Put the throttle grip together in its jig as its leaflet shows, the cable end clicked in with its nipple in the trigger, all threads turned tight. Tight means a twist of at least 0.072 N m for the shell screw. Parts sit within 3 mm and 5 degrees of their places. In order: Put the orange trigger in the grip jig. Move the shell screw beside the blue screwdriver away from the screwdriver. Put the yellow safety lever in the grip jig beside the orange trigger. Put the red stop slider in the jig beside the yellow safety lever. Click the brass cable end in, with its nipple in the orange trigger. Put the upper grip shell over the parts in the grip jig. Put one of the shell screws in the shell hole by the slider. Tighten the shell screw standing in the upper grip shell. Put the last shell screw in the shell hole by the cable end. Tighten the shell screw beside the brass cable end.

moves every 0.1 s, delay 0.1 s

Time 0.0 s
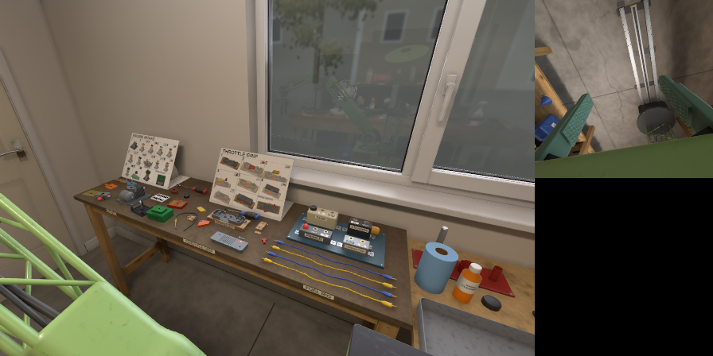C525 R269617346500600500544500590104e376518317 E436525

hold
B500500497
B500500489
B500500477
B500500465
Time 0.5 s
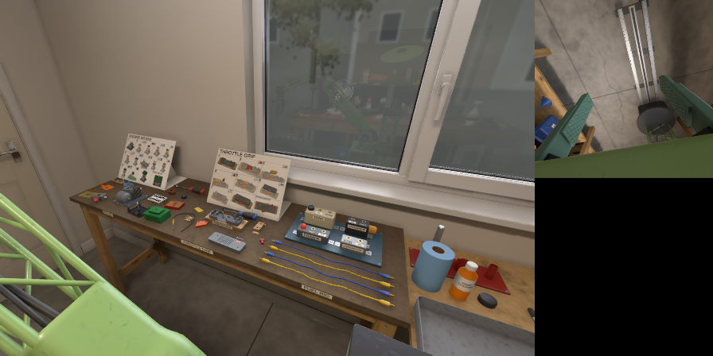C525 R270617346500600500544500590104e376518317 E436525

B500500455
B500500446
B500500437
B500500430
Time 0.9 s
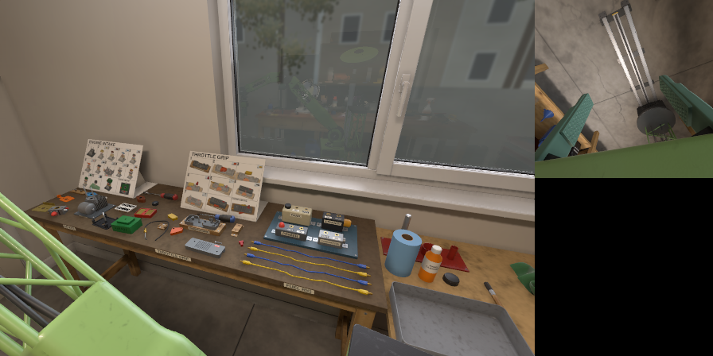C525 R270617346500600500544500590104e376518317 E436525

B500500426
B500500423
B500500422
B500500422
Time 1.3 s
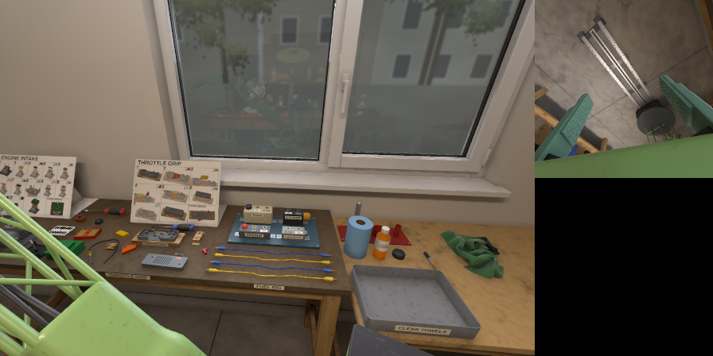C525 R270617346500600500544500590104e376518317 E436525

B500500423
B500500427
B500500433
B500500440
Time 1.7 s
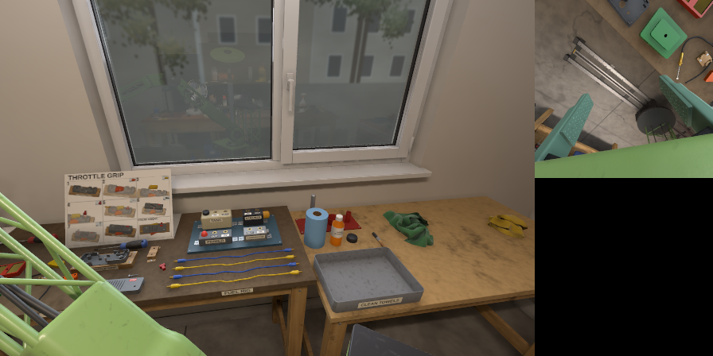C525 R270617346500600500544500590104e375518314 E436525

B500500448
B500500458
B500500469
B500500480
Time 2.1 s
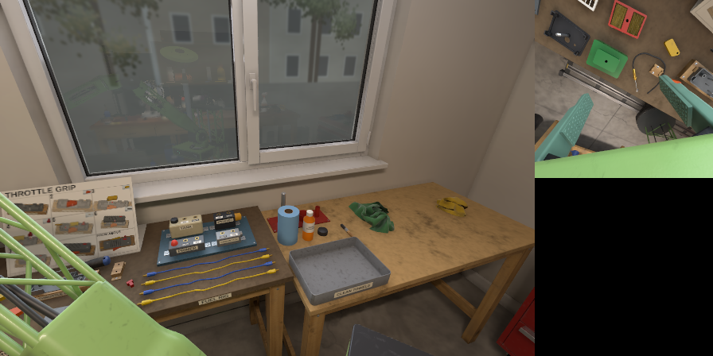C525 R269617346500600500544500590104e376518317 E436525

hold
hold
hold
hold
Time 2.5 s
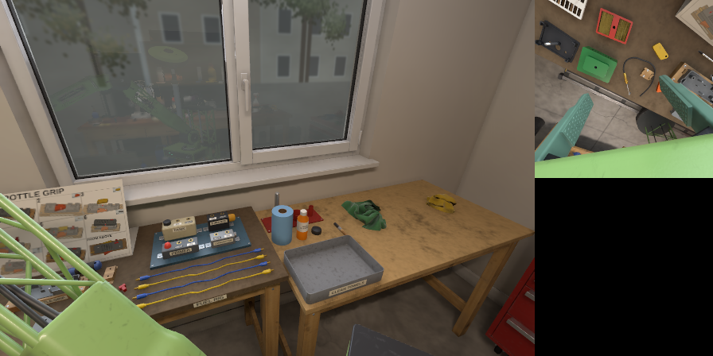C525 R269617346500600500544500590104e376518317 E436525

hold
E506502
E527507
E560514
E594522
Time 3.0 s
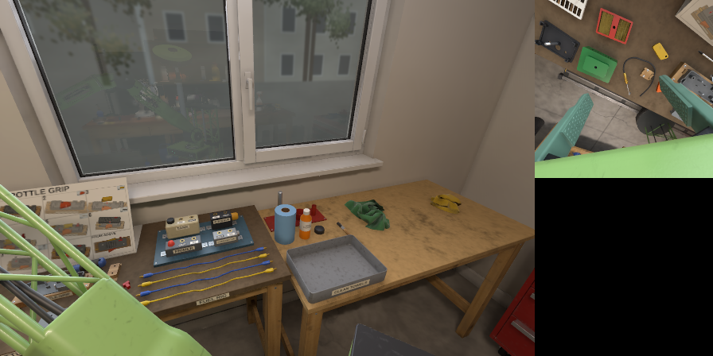C526 R277616359500600500549500587104e381518324 E439526

E620529
E633532
E630532
E611527
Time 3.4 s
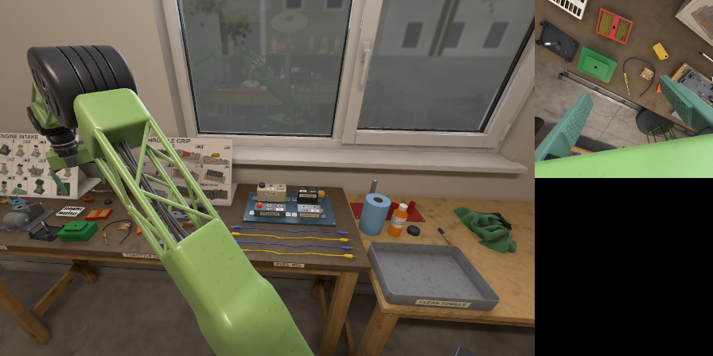C532 R367614451500600500585500553104e442515370 E468533

E579519
hold
hold
hold
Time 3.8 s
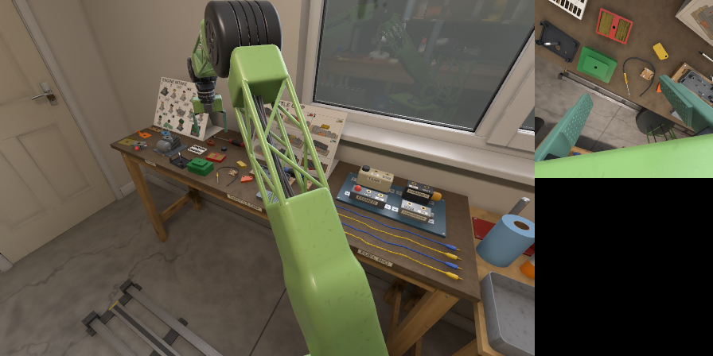C537 R447612483500600500598500522104e491514382 E487538

hold
hold
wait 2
R505503494500503500471
R511507488500507500500
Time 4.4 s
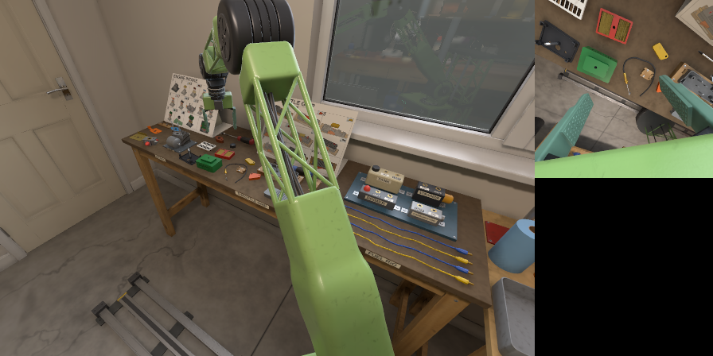C537 R450612483500600500598500520104e494513381 E488538

R520511478500512500500
R527517471499516500500
R532519465499519500500
R534521464500520500500
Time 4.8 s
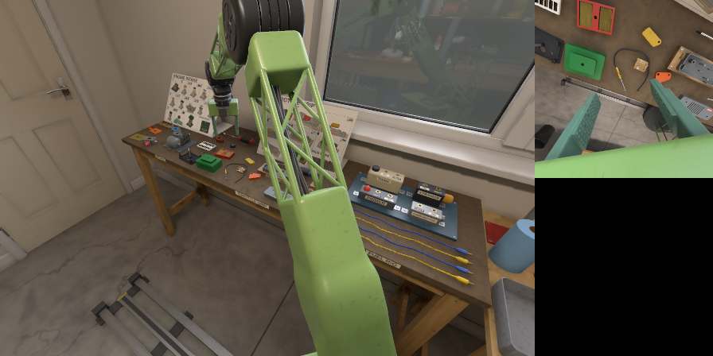C537 R458617475500600500600500504075e498507377 E488538

R534521463500521499500
R534520464500521499500
R533520465500520500500
R531517468500519500500
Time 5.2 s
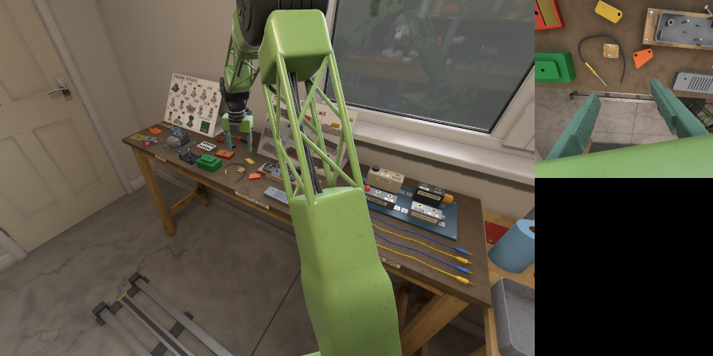C537 R473627459500600500596500473075e505499369 E488538

R523513476500514500500
R514509484500509500500
R507505492499505500500
hold
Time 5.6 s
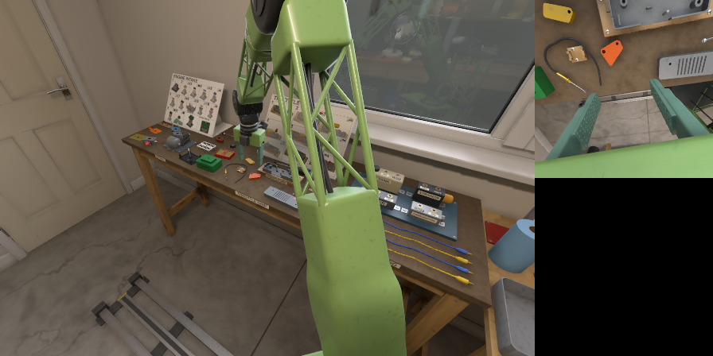C537 R483633448500600500588500452075e510494364 E488538

hold
hold
R500506504500506500500
R499514509500514500500
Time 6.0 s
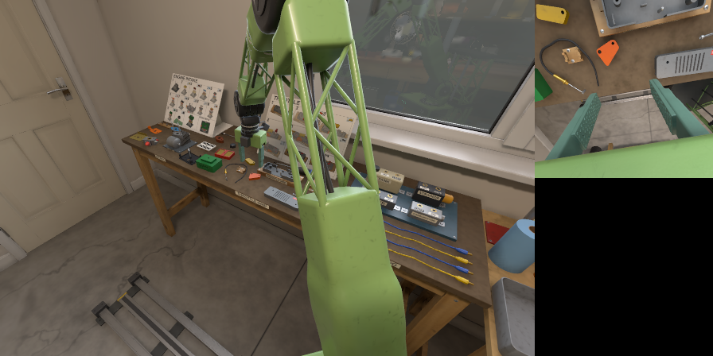C537 R483633448500600500587500451075e510495365 E488538

R498525516500526500500
R498534520500535500482
R498540523500539500500
R498540523501539500500
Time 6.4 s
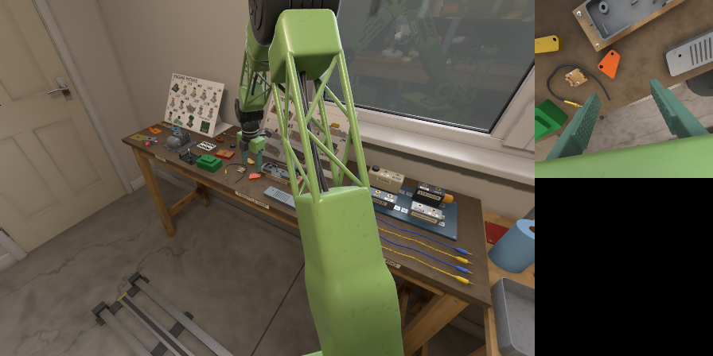C537 R483645455500600500559500419068e508504377 E488538

R498531517501530500500
R499520512500519500500
R500509505500510500500
R500503502
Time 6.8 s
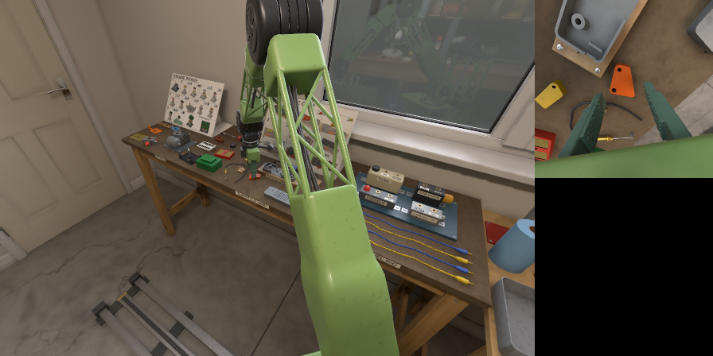C537 R482657462500600500523500403057e506511384 E488538

hold
R500500500
R500501499
R500504499
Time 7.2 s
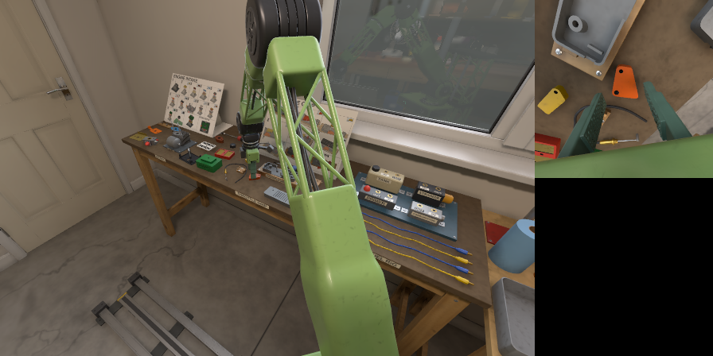C537 R482657462500600500522500402057e506511384 E488538

R500509500
R500511500
R500510500
R500506500
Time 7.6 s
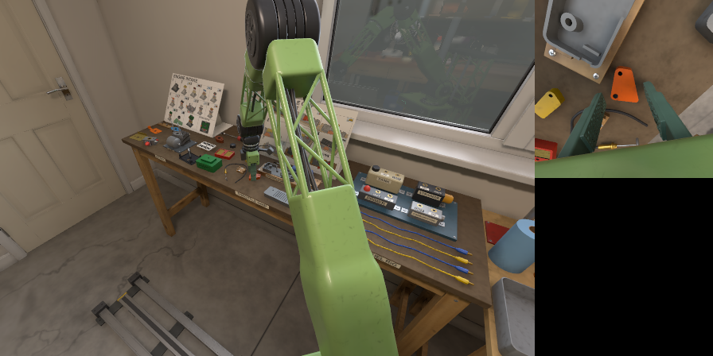C537 R482661462500600500522500403057e505513386 E488538

hold
hold
R500499500500500500473
hold
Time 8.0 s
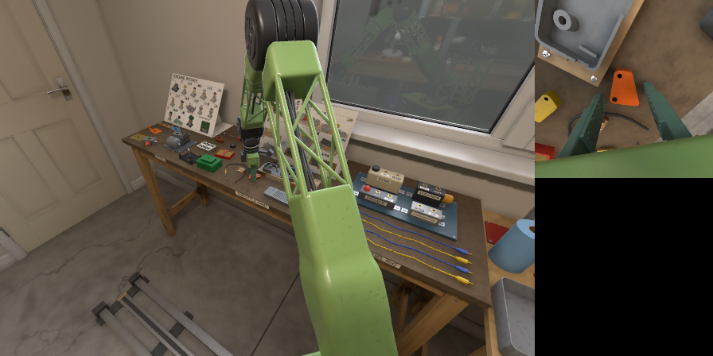C537 R482662462500600500522500403057e505514387 E488538

hold
hold
hold
hold
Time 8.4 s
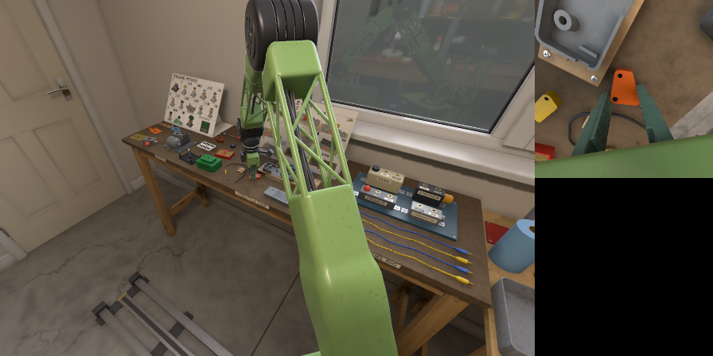C537 R482662462500600500522500403036e505514387 E488538

R500500500500500500492
hold
R500498500
R499495500501500500500
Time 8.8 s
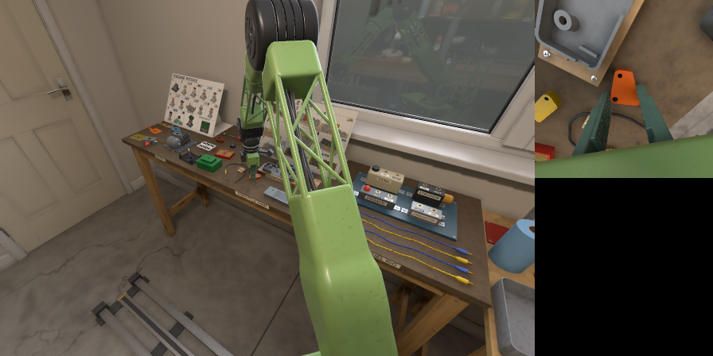C537 R482661462500600500522500403036e505513386 E488538

R500490500502500500500
R501484500502500500500
R506477501502503501500
R514470500503507501500
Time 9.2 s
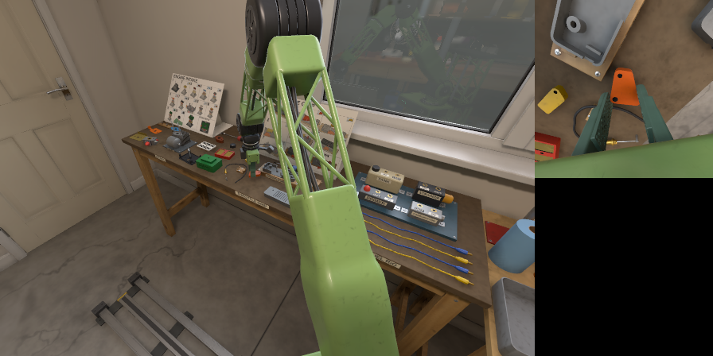C537 R483655462499600503521503402036e507509382 E488538

R524468499503511501500
R531471498502515501500
R536485497499517501500
R538502496497518500500
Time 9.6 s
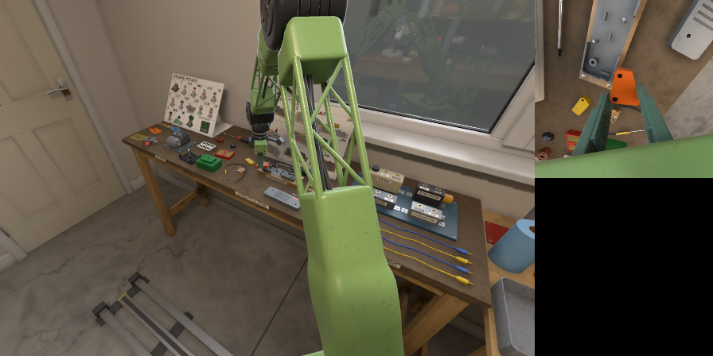C537 R496643461499600506500506400036e516501376 E488538

R533515497496516499500
R523516498496511499500
R513510498497506499500
R506504499
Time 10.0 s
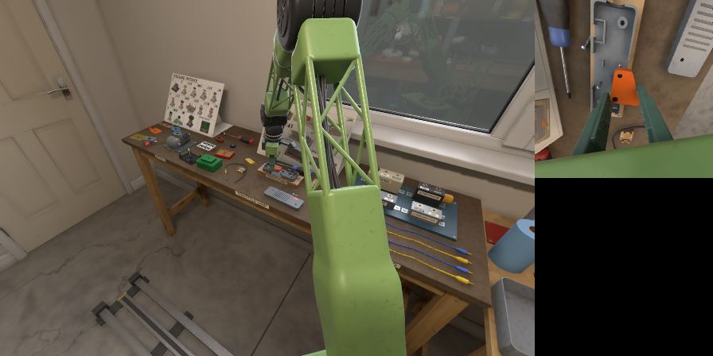C537 R506649460500600500482500402036e521504379 E488538

hold
hold
hold
R499501500
R499502500500501501500
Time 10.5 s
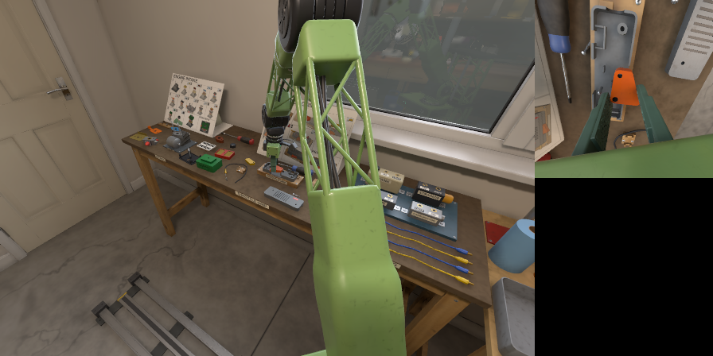C537 R507649460500600500482500402036e521504380 E488538

R499503500
R500504500
R500506500
R500506500
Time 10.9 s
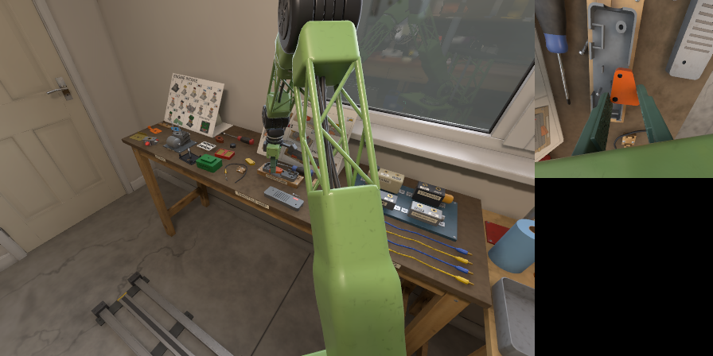C537 R506651460500600500481500402036e521505381 E488538

R500506500
R500506500
R500506500
R500506500
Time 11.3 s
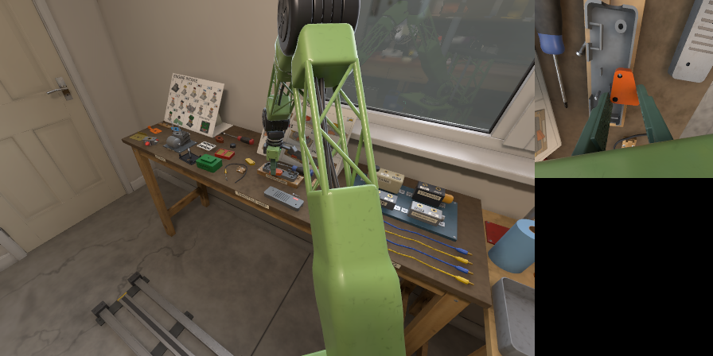C537 R506653460500600500481500402036e521506382 E488538

R500504500
hold
hold
R500501500499500500510
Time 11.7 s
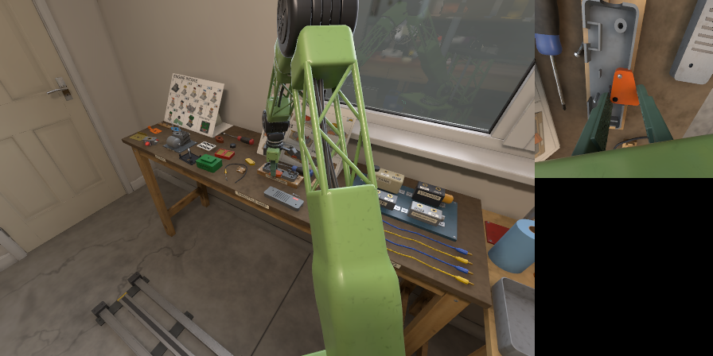C537 R506655460500600500481500402036e520506382 E488538

R500501500499500500507
hold
R500502501
R500498500
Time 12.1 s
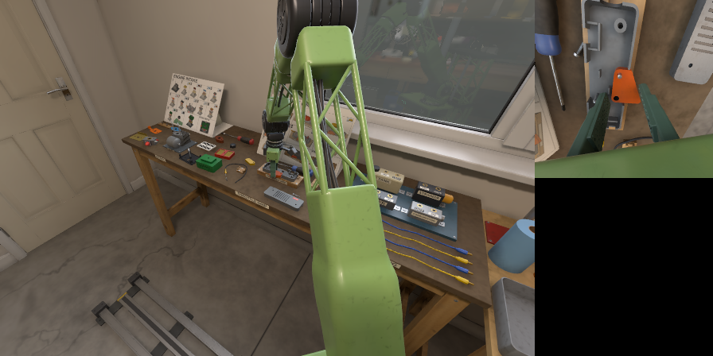C537 R506655460500600499481499402043e520507383 E488538

R500493500501500500500
R500489501502499500500
R501484502503498500500
R506484504502492500500
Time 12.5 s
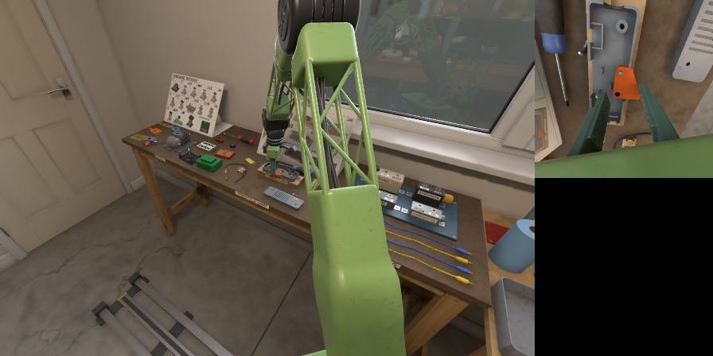C537 R507651460500600501482501402043e521505381 E488538

R512489507501482500500
R518495511501473500500
R523499513500468499500
R525502514500465498493
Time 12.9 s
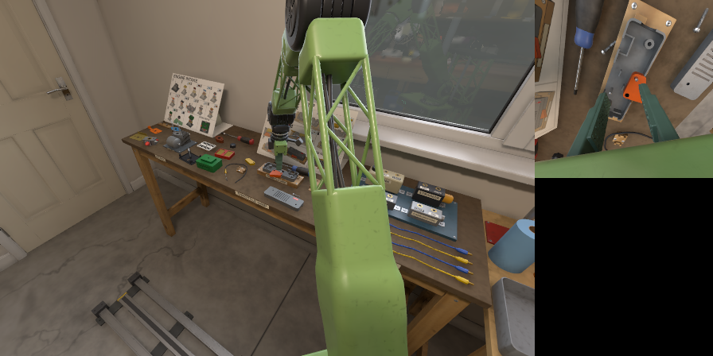C537 R514647465499600503519503402043e526504380 E488538

R524505514499464499500
R525507513499464499500
R525509514499464499500
R523508513499466499500
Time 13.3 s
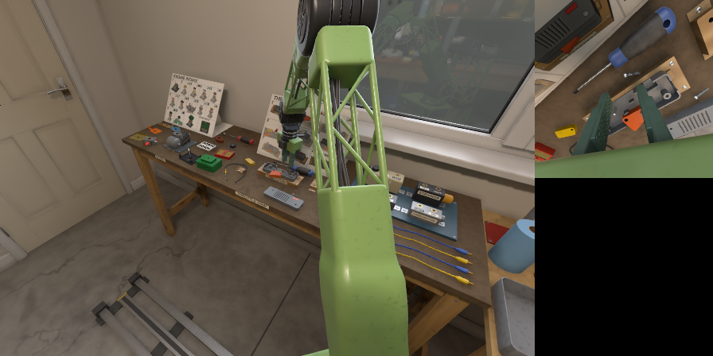C537 R525650470500600501567501426036e531508385 E488538

R518506510499475499500
R511504506499484500500
R505501502500492500500
hold
